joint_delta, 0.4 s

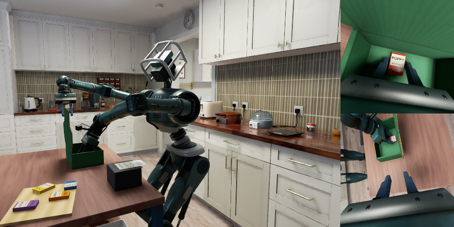R joints 109 41 -98 64 -53 89 -64, 560 -219 220, -1 48 -88, 100 1 -1, 35. L joints 97 18 -111 96 -119 67 90, 545 31 23, 53 -1 -85, 0 -100 1, 47. Torso joints 313. Base. Camera 717 1204 364, -50 -86 -11, -86 51 0

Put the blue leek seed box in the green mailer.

L547514539513557537464500 B500500500
